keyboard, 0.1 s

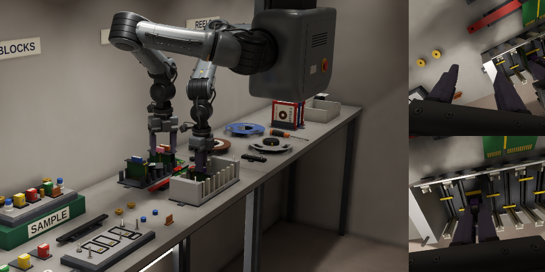R -3 678 1917, 0 100 -1, 51 1 86, 11. L -134 593 1853, 0 100 0, 93 0 36, 60. Base. Camera 1626, 0 28 96, 100 -1 0

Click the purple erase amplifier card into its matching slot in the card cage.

R> f3 x11
